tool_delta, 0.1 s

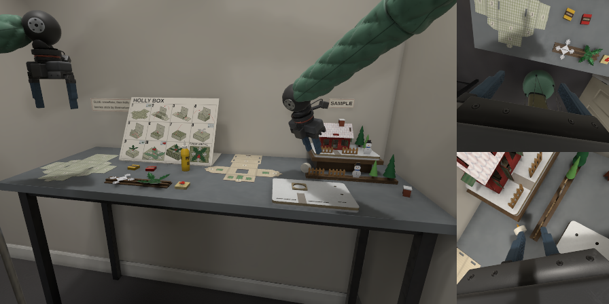R 300 225 826, 42 87 26, 52 0 -85, 32. L -517 66 743, 0 100 0, 98 0 -20, 110. Base. Camera 334, 0 28 96, 100 0 0

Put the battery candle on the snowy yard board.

R498496505501499497500 L500500500500500500500 B500500500
